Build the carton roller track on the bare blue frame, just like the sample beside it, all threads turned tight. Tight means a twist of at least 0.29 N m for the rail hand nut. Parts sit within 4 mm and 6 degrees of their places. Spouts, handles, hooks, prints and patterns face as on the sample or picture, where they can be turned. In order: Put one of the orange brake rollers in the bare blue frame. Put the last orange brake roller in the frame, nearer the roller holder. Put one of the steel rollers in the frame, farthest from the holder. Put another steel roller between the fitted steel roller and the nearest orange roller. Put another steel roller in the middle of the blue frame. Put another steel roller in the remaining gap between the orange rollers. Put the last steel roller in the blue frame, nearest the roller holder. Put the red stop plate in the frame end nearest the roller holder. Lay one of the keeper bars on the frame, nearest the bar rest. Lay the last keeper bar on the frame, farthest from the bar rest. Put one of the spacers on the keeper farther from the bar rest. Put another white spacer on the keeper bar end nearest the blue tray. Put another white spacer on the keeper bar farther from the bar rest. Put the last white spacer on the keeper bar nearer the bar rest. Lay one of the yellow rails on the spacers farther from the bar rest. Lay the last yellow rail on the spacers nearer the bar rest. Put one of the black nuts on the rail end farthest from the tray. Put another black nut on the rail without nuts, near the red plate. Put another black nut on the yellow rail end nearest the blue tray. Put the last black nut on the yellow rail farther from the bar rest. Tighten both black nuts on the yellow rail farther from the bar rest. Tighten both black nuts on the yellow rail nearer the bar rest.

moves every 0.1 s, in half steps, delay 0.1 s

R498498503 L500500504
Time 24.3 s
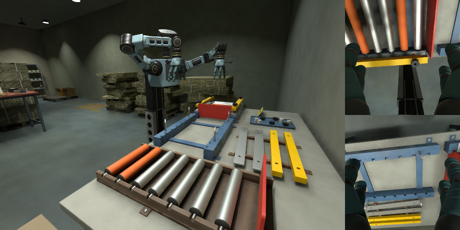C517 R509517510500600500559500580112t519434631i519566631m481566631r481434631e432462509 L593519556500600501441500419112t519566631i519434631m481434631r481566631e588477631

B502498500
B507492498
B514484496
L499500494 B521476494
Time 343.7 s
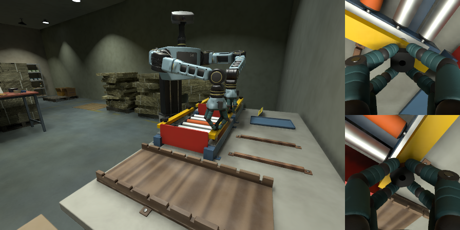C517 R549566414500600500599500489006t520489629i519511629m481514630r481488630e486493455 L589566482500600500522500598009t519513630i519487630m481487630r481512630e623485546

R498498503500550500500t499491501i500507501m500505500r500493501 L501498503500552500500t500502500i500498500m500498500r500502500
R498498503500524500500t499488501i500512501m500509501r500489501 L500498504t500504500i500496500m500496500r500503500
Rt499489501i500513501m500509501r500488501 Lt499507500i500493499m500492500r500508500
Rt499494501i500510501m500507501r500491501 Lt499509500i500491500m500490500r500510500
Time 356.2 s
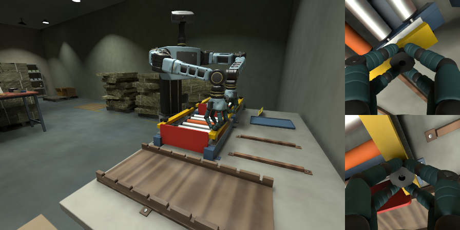C517 R549566414500600500558500418002t521492628i519511629m481510629r481489629e486493455 L589566482500600500594500535006t520509628i519487630m481489629r481510629e624487547

R498492508t498516492r500528483 L500494504
R499490509 L499494506
Rt498517491i500470481m500471482r500530482
Rt498520488i500466477m500468478r500533477
Rt498523486i500463473m500465474r500537473
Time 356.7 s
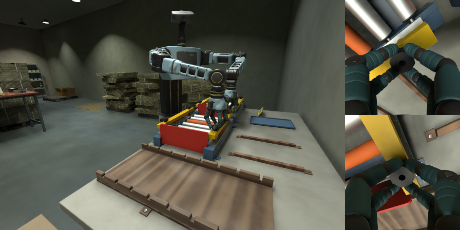C517 R549566414500600500558500418002t521492628i519511629m481510629r481489629e486493455 L589566482500600500594500535006t520509628i519487630m481489629r481510629e624487547

Rt498524485i500461471m500463472r500538471 Lt498480489i500532479m500532479r500468478
Lt498478487i500536475m500535475r500465474
R499490509500506500500i500461470 Lt498475484i500539471m500538471r500462470
R499490509500542500500
R499490509500582500500e511494502 Lt498476485
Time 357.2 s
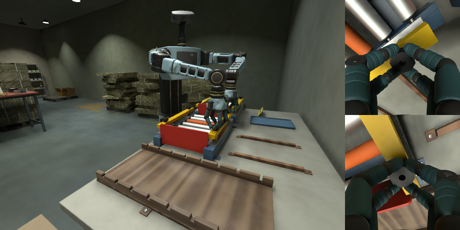C517 R549566414500600500556500417000t521494628i519510629m481510629r481490629e485493455 L589566482500600500594500535004t520509628i519489629m481491629r481509629e624487547

R499490509500614500500
R499490509500626500500 L500492507500508500500
R499490509500632500500 L500492507500542500500
R499490509499632502500 L500492507500582500500
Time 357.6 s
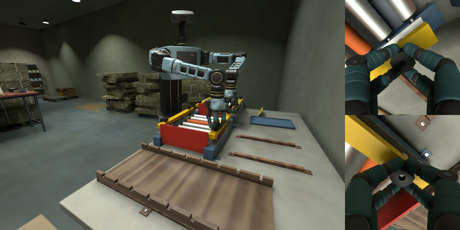C517 R549566414500600501498501400000t521494628i519510629m481510629r481490629e486492455 L589566482500600500594500533003t520508628i519489629m481491629r481509629e624487547

R499490509499632502500 L500492507500612500500e495492492
R499490509499632502500 L500492507498626499500
R500490507498632499500 L500492507498630499500
R500490507498634499500 L500492507498630499500
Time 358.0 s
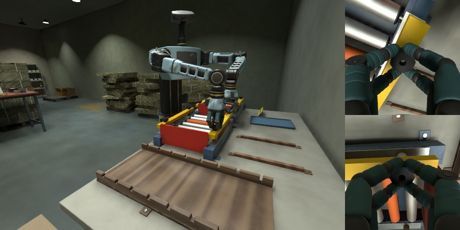C517 R549566414499600501430500428000t521494628i519510629m481509629r481490629e485493455 L589566482500600500596500472003t520508628i519489629m481492629r481509629e624486547

R500490507500634500500 L501492506499630497500
R500490507500632500500 L501492506499632497500
R500490507500632500500 L501492506501632498500
R500490507499630502500e513494501 L501492506500632500500
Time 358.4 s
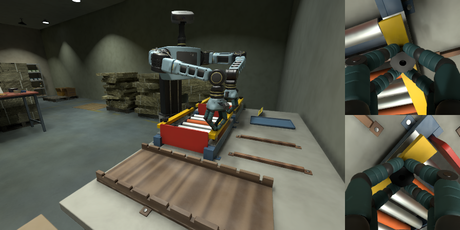C517 R549566414500600501400500497000t521494628i519510629m481509629r481490629e485493455 L589566482500600500551499414003t520508628i519489629m481492629r481509629e624486547

R500490507499632502500 L501492506500630500500
R500488507499632502500 L501492506498632499500
R500488507500632500500 L501492506498632499500
R499488506500630500500 L501492506498632499500
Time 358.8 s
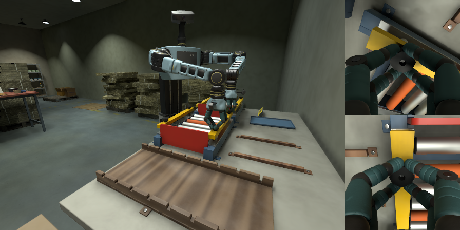C517 R549566414500600501425499566000t521494628i519510629m481509629r481490629e486492455 L589567482500600500478500403003t520508628i519489629m481492629r481509629e624486547

R499488506500630500500 L501492506498630499500
R499488506499632502500 L502492504498630499500
R499488506499632502500 L501492503498632499500e496492495
R499488506499628502500 L500492504498628499500
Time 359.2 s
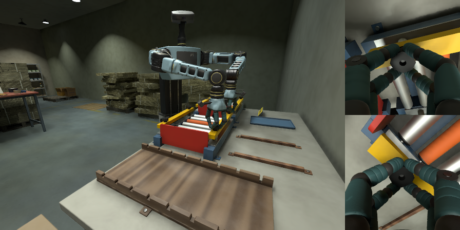C517 R549566414500600501491499600000t521494628i519510629m481509629r481490629e486492455 L589567482500600500417500444003t520508628i519489629m481492629r481509629e624486547

R499488506500610500500 L500492504498610499500
R499488506500590500500 L500492504498590499500
R499488506500576500500 L500492504498576499500
R499488506499570502500 L500492504498568499500
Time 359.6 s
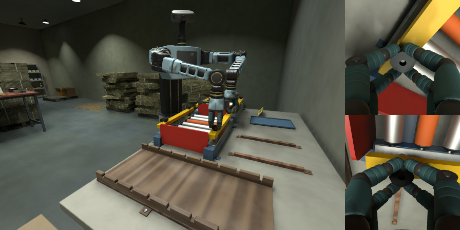C517 R549566414500600501545499589000t521494628i519510629m481509629r481490629e485492455 L589567482500600500400500497003t521508628i519489629m481492628r481509629e624485547

R499488506499568502500 L500492504500566500500
R499488506499564502500 L500492504500564500500
R499488506500554500500 L500492504500552500500
R496488507500540500500 L498492503498538499500
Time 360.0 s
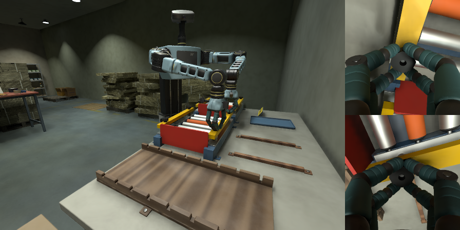C517 R549566414500600500578500563000t521494628i519510629m481509629r481490629e486492455 L589567482500600500408500540003t521508628i519489629m481492628r481509629e624485547

R496488507500530500500 L498492503498528499500
R498488508500526500500 L497492505498524499500
R498496508500492500500 L499498506500492500500
hold
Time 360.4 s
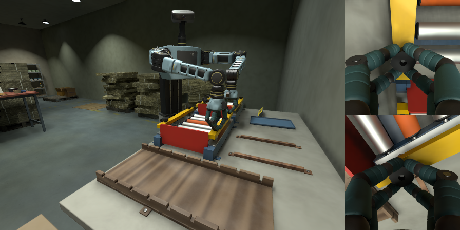C517 R549566414500600500587500550000t521494628i519509629m481509629r481490629e485492455 L590567482500600500415500553003t521508628i519489629m481493628r481509629e623485547

hold
hold
hold
R496494507t498520488i500465475m500468476r500535475 L499494506500516500500
